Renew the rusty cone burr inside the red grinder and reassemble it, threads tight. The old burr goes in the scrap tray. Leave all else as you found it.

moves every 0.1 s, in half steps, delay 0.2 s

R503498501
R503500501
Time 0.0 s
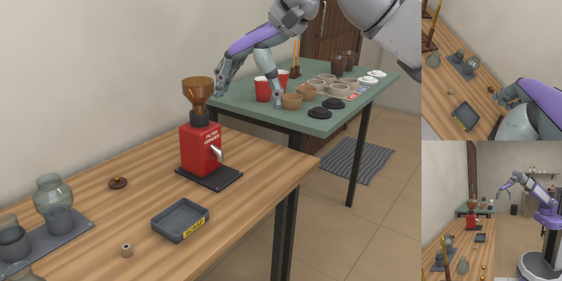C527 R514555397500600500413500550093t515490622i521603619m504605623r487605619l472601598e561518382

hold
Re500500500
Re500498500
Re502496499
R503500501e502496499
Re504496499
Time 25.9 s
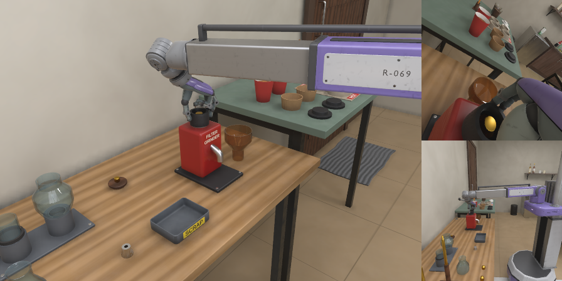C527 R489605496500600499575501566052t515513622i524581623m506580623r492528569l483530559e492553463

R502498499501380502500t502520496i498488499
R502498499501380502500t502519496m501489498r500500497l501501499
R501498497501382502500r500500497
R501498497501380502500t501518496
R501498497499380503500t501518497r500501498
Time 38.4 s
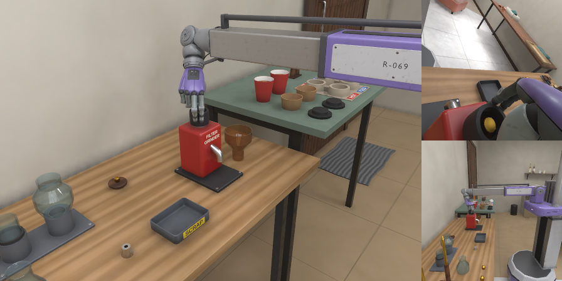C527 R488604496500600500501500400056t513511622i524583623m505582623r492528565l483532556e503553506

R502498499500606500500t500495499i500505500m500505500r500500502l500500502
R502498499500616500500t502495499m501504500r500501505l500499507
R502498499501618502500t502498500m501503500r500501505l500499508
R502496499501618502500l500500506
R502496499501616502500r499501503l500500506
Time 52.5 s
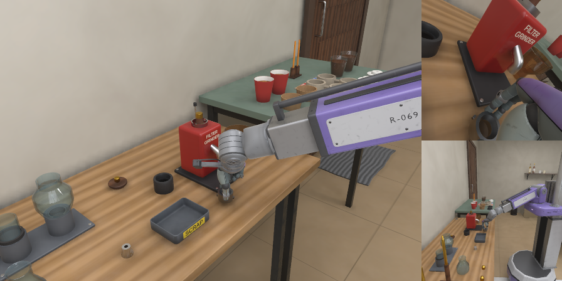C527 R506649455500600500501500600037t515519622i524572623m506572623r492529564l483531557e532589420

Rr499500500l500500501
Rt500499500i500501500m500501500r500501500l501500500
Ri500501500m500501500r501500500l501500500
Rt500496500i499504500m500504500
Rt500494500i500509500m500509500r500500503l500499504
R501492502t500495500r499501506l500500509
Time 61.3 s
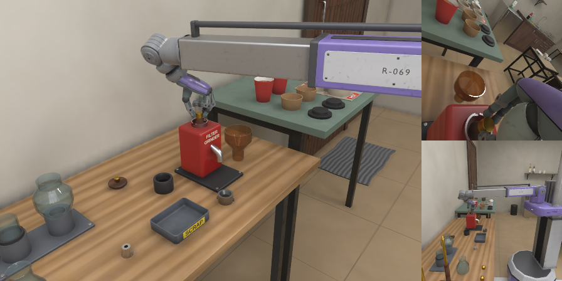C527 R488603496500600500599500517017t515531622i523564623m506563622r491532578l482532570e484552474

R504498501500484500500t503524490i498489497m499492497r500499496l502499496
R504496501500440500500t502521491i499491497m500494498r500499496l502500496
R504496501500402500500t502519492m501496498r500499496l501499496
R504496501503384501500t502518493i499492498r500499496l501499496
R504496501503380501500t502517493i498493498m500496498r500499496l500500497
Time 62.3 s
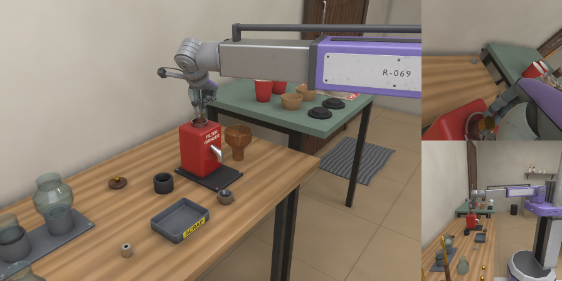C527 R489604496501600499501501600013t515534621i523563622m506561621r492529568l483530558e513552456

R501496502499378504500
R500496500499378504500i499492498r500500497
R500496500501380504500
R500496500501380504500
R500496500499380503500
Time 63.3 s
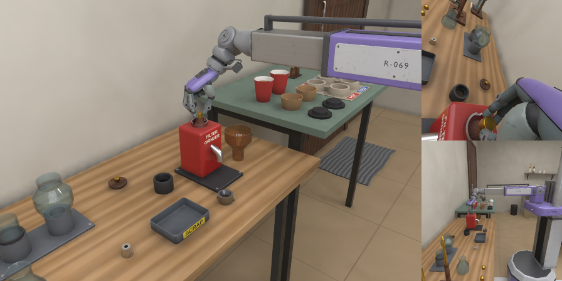C527 R489604496500600501412501453013t514534621i523562622m506562622r492529564l483531556e529552494

R502496495499380498500t501509497i499496499m500497498r500500499
R502496495499380498500t500502500i500499500m500499500r500500499
R503496497499396498500t501500500i500501500m500501500r499500500
R501496497499440498500t501501499r499500500
R501498497499496498500t500501499i500502500m500501500r500500499
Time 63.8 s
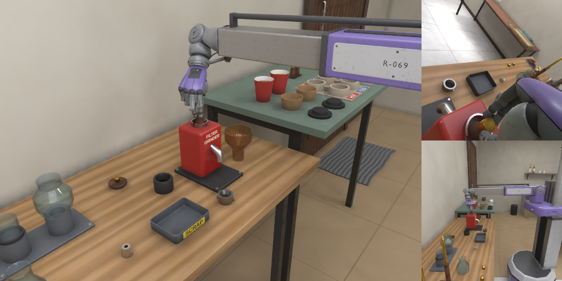C527 R489603496499600500493500400016t514531622i523563622m506562622r492529564l483531556e506552506

R502500499501556497500t499501499i500502500m500501500r500500499
R504500499501598497500t499500499i500503500m500503500
R504498499500618500500t500499499i500501500m500502500
R502498499501624502500i500499500
R502498499501622502500
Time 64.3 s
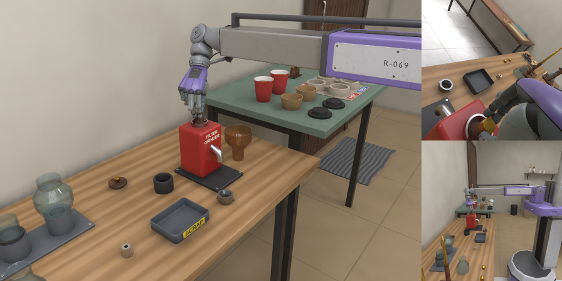C527 R489603496501600500450500414021t514529621i523566622m506565622r492529565l483531557e517552504

R502498499501622502500t501498501i500501501m500501501r500500503l500500502
R504498499503622501500
R504498499503622501500i500502500m500502500r500500503l500499505
R502498499503622501500m500502500r500500503l500501506
R502498499503622501500t500499501i500502500r499503506l500500507
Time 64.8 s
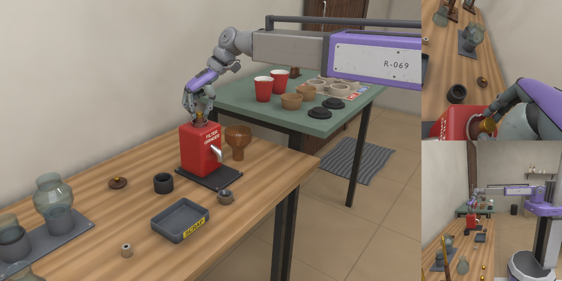C527 R489604496501600499400501500024t515528621i523566623m506566622r492529568l483530559e534552482

R500496500503620501500r499502506l500502508
R499496498504620501500r499502505
R500496500504620501500r500501503l500501505
R500496500504620501500r500500502l500501502
R501494502504620499500l500501502
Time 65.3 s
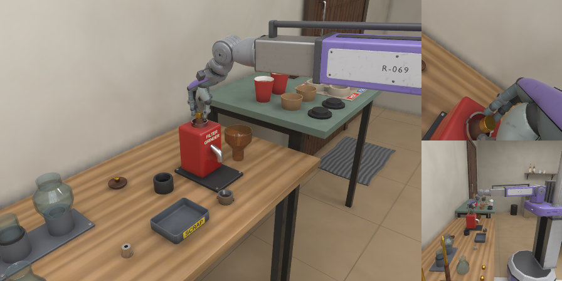C527 R489604495501600498449502586026t515526622i523568623m506568622r491532577l482532569e526552460

R501496502504622499500
R501496502504622499500
R501496502504622499500
R500496500501620497500
R500496500499620498500t500504500i500496500m500498501
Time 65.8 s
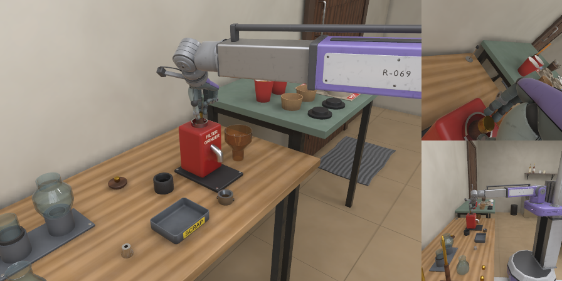C527 R489604496499600499549501587026t515526622i523568623m506568622r491531578l482533570e501552458

R501496502499622498500t500506500i500494500m500496501
R501496502501604497500t500506499i500494499m500496500
R501496502501560497500t501503499i500498499m500499499
R503496501499522498500t501508497i500496499m500497498r500500498l501499499
Rt502514495i499492498m500494497r500499496l501499496
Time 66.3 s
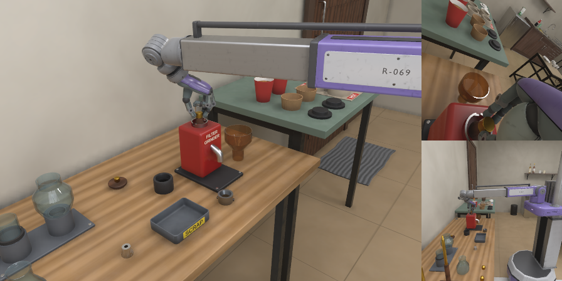C527 R488603496500600500598500519017t514531622i523563623m506564623r491531578l482533570e484552474

Rt502518493i499490498m500492497r500499496l502499496
R503496501500498500500r500499496l502499496
R504496501500464500500t503516494m500496499r500499496l502500496
R504496501501418502500r500499496l501499496
R504496501501390502500r500499496l501499496
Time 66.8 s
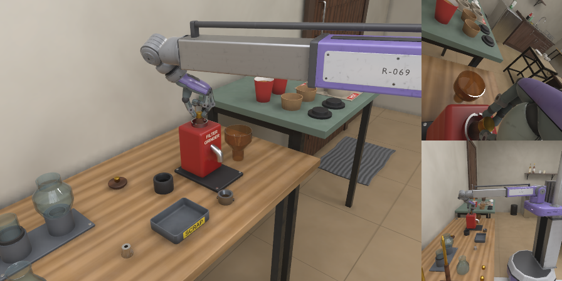C527 R488603496500600500597500525013t514533621i524562623m506560621r491530573l483531564e484552472

R503496501500382500500r500499496l500499496
R503496501500380500500r500499496
R503496501501380502500r500499496
R503496501501378504500r500500496l500501499
R502496499501380504500
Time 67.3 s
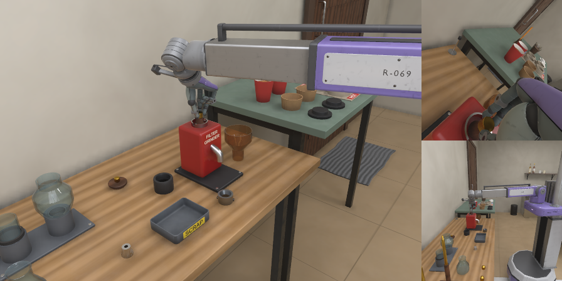C527 R489603496501600499532501595013t515533621i524562623m506560621r492528568l483530559e505552457

R502496499501380504500
R500498500501380502500r500500497l501500500
R502496499499380503500
R502496499499380503500
R500496500499380504500t503514495i498489497m500495498r500500497
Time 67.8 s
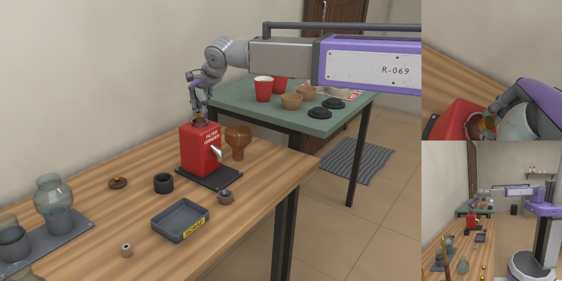C527 R489603496502600500435502576013t515534621i524563623m506561621r492529565l483531557e529552462

R499496498499380503500
R499496498497380503500
R501496497496378501500
R501496497498380501500
R501496497498380501500
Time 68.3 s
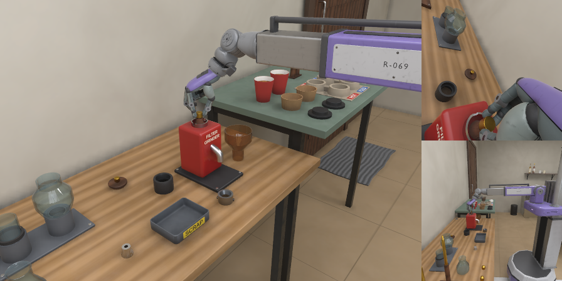C527 R489603496501600500402501482012t515534621i524562623m506561621r492528564l483531556e533552487

R501496497498380501500
R501496497498380501500t502513495i498493498
R503496497499380498500t501506498i499497499m500498499r500500499l500500501
R503496497499384498500t499500500i500501500m500501500r500500501l501500500
R503496497499418498500t500500499r499500500l501500500
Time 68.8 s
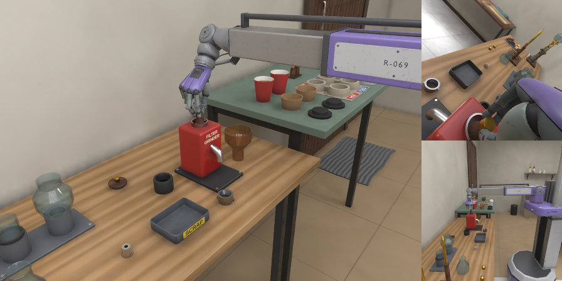C527 R488603496499600501466500406013t515533622i523561622m506560621r492528564l483531556e513552505

R502496499499466498500t500500499i500501500m500501500r500500499l501500500
R502498499501528497500i500502500m500501500r500500499l499500500
R502498499501580497500t499500500i500503500m500502500l500500501
R504498499500612500500t500498500i501504500m500504500l500500501
R504498499501620502500t500497500i500502500m500503500
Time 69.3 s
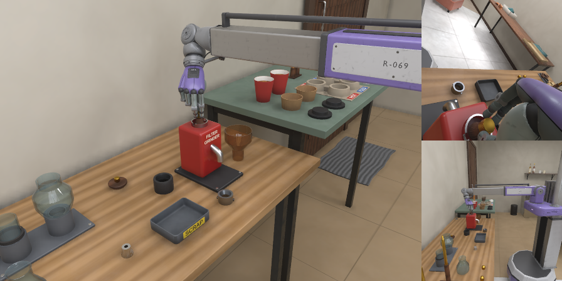C527 R488603496501600500477501403018t515530622i524564622m506563622r492528565l483530556e509552506

R502500499501622502500m500501500
R502500499501622502500i500501500m500501500r500500503l500499504
R503498501501624502500i500502500m500502500l500501508
R504496501503622501500m500502501r499502508l500501506
R504496499503620501500r499501506l500502509
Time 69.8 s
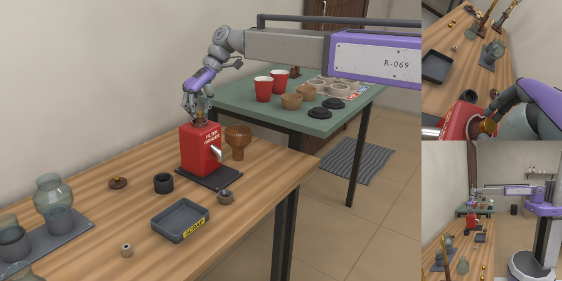C527 R488603496501600499405501470024t515527621i524567622m506567622r492528568l483530560e531552490

R501498497503620501500i500501501m500501501r499501505l500501506
R502498499503622501500r500501503l500501506
R500496500504620501500r500501502l500501502
R500496500504620501500r500501502l500501502
R500496500504620501500l500501502
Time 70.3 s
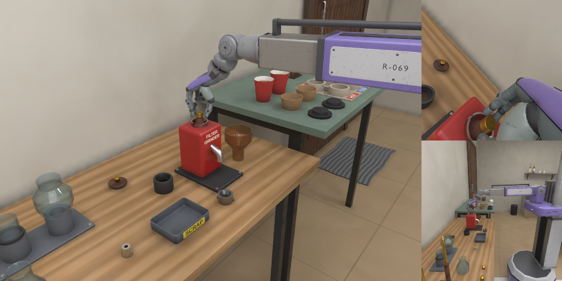C527 R489604496501600498426502567026t515527621i524569623m506568623r492531577l482532569e531552465

R500496500504620501500
R501494502504620499500
R501494502504622499500
R501496502504622499500
R500498500502622499500
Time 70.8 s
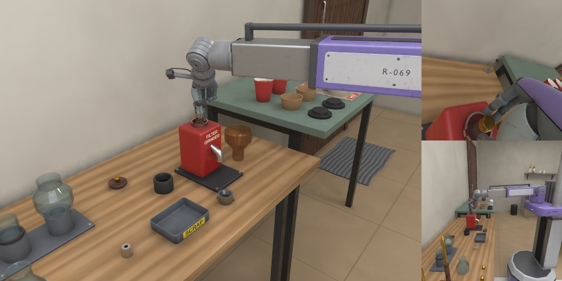C527 R489603496499600499519502598026t515527621i524569623m506568623r491531578l482532570e509552456

R500496500501620497500i500496500m500499500
R501496502499620498500t500503500i500493499m500495500
R501496502499618498500t500504500
R501496502499584498500m500495500
Rt500503501i500501501
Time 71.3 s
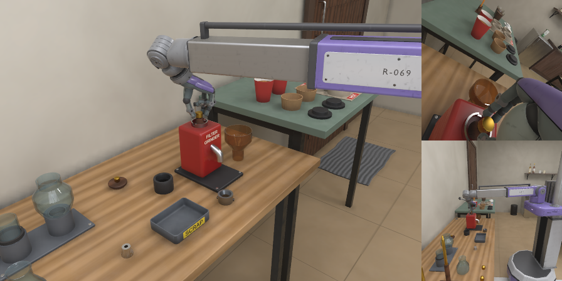C527 R489603496499600500594501534019t515529621i524563623m506564623r491531578l482532570e486552470

R504498501499510498500t500503501
R504498501t501503499i499499500m500498499r500500499
Rt501509497i499496499m500495498r500499496l501499497
R503498501500482500500t501511496i499495499m500495498l502499496
R503498501501440502500t502511496r500499496
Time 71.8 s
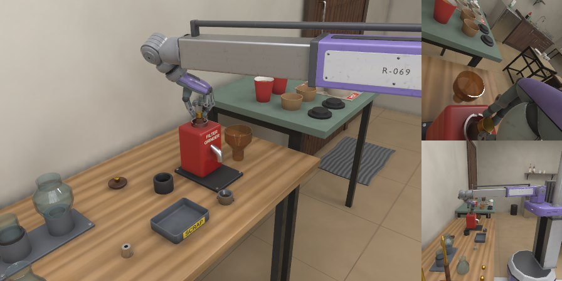C527 R488603496500600500599500517016t515531622i523563623m506561622r491531577l482532569e484552475

R503498501501402502500t502511496i499496499m500496498r500499496l502500496
R503498501502384499500t501513496i499493499m500493498r500499496l501499496
R503498501502380499500t501515495i499492498m500493498r500499496l501499496
R503496501501380502500t501517494i499491498m500492497r500499496l501499496
R502496499501380502500t501516494m500493497r500499496
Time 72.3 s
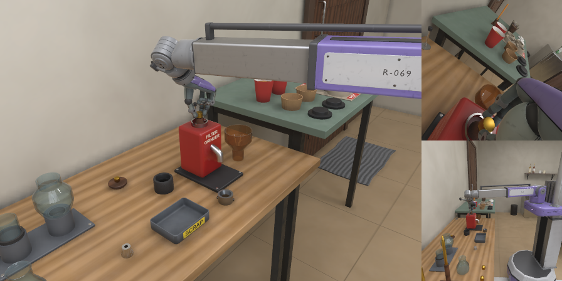C527 R489603496501600499559500581013t516532622i523562623m506559622r492529572l483531562e497552460

R502498499501380502500t500515494i499493498r500499496l500500497
R502498499501380502500t500512496i499495499m500495498r500499496
R502498499499380503500t499510497i499495499m500496498r500500496
R502498499499382503500t499512496i499493499m500495498l500501499
R502498499499380504500t499510497r500500497
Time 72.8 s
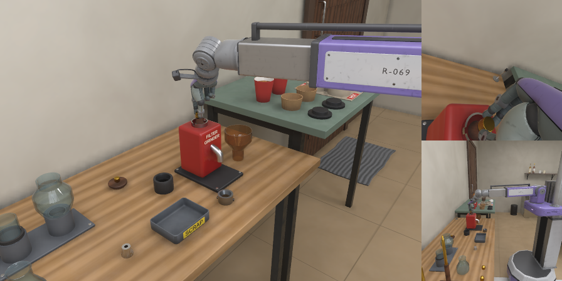C527 R489603496502600499460501592013t516533621i523562623m506560623r492528566l483530558e523551458

R502498499499380504500t499509497i499494499r500500497
R502498499497380503500t500508497i500495499m500495498r500501498
R501498497496380501500t500507498i500496499
R501496497496380501500t500506498m500496498
R501496497496378501500
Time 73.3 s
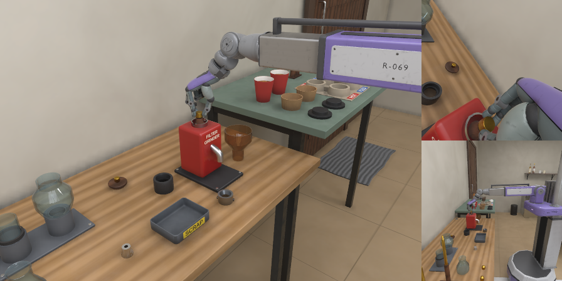C527 R489603496501600501401501513013t515533622i524562623m506560623r492529564l483531557e534551478

R503498497496380501500l501500501
R503498497498380501500t501508497i499495499m500494498
R504496499497380499500t501510497
R502496499497380499500t501506499i499498500m500496499
R502496499497380499500t500501500i500501500m500499500r500500499l499500500
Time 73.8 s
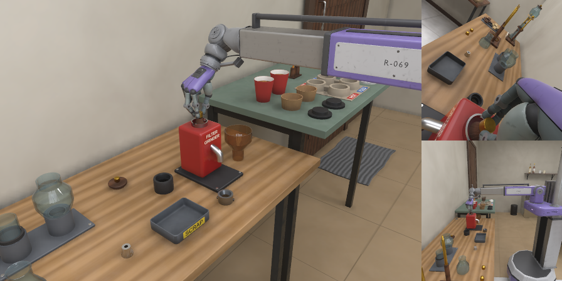C527 R489603496500600501439501421014t514532622i524561623m506561623r492529564l483531557e520552501

R502496499497398499500t501500500m500501500r500500499l499500500
R502498499499440498500t500500499i500501500r499500500l501500500
R502498499499496498500t500499499i500501500m500501499r500500501l501500500
R504498499500556500500i500502500m500501499r500500501
R504498501500598500500t499497500i500505500m500505500r500500499
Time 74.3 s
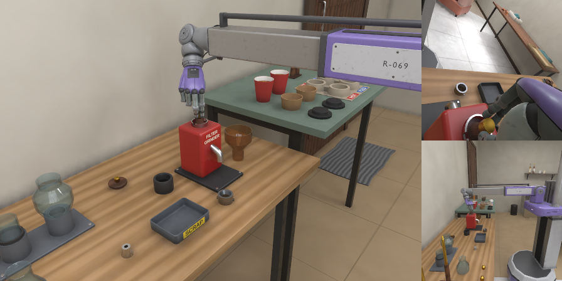C527 R488603496500600500499500400017t514530622i524563623m506562623r492529564l483531556e504552506

R502498499500618500500t500496500i500506500m500506500r500500503l500499504
R502498499500620500500i500504500r499501506l500499507
R502498499501620502500t501499500l500500507
R502498499501622502500l500501505
R502496499503622501500r500501503l500502508
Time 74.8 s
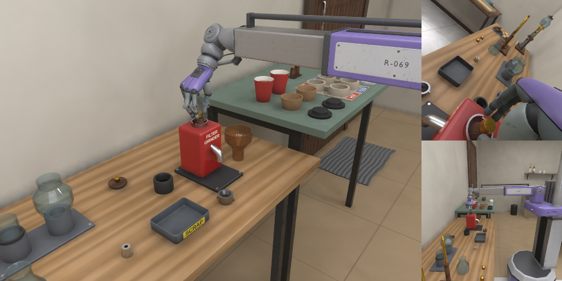C527 R489603496501600500419501441027t514526621i524568623m506568622r492530570l482530562e525552497

R502496499503620501500r500501503
R502496499503620503500r500501503
R502496499503622503500r500501503
R501496497503622503500
R499496498503620501500
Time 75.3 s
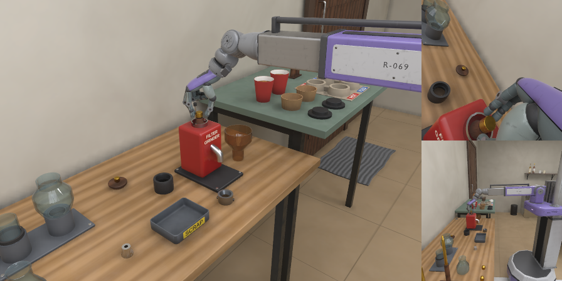C527 R489603496502600499408502540027t515526622i524569623m506569622r492531576l482532569e534551472

R499496498503620501500r500500501
R498494501504620501500
R499494503504620499500
R501496502504620499500
R500496500504620499500
